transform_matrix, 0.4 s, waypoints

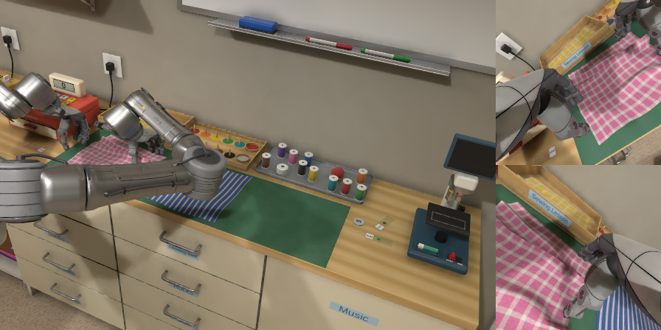R 635 -121 24, 2 0 -100, 100 0 2, 101, tips 9 -6 133, 25 112 135, 7 111 135, -11 113 132. L 557 83 64, -9 1 -100, -99 8 9, 44, tips 14 -21 134, 25 -81 135, 7 -81 135, -11 -82 132. Base. Camera -371 -855 851, 77 29 -56, 40 -92 7
right matrix: 0.004 1.000 0.024 0.635 1.000 -0.004 -0.001 -0.121 -0.001 0.024 -1.000 0.024; gripper: 0.101; thumb: 0.009 -0.006 0.133; index: 0.025 0.112 0.135; middle: 0.007 0.111 0.135; ring: -0.011 0.113 0.132
left matrix: -0.077 -0.993 -0.091 0.557 -0.997 0.077 0.007 0.083 0.000 0.092 -0.996 0.064; gripper: 0.044; thumb: 0.014 -0.021 0.134; index: 0.025 -0.081 0.135; middle: 0.007 -0.081 0.135; ring: -0.011 -0.082 0.132
base: 0.000 0.000 0.000

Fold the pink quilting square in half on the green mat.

right matrix: 0.004 1.000 0.025 0.633 1.000 -0.004 -0.001 -0.120 -0.001 0.025 -1.000 0.055; gripper: 0.104; thumb: 0.008 -0.010 0.133; middle: 0.007 0.112 0.135
left matrix: -0.077 -0.993 -0.091 0.557 -0.997 0.077 0.007 0.083 0.000 0.091 -0.996 0.065; index: 0.025 -0.080 0.136; ring: -0.011 -0.081 0.131
